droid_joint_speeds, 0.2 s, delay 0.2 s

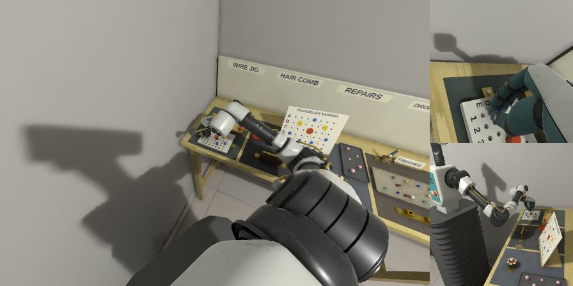R joints 5 53 110 -151 67 -144, 474 -360 886, 13 -4 -99, 94 -31 14, 1, tips 15 38 124, 24 55 125, 7 54 125, -10 41 57, -22 41 52. Torso joints 340. Base. Head -40 49. Camera 70 -55 1436, 47 -42 -77, -64 -76 2

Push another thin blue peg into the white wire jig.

[-0.01, -0.03, -0.01, -0.02, -0.02, -0.01, 1.00, -0.003, 0.007, 0.000, 0.000, 0.000, 0.000, -0.004, -0.005, -0.004, -0.005, 0.006, -0.008, 0.000, 0.000, 0.000, 0.000, 0.000, 0.000, 0.00, 0.00, 0.00]
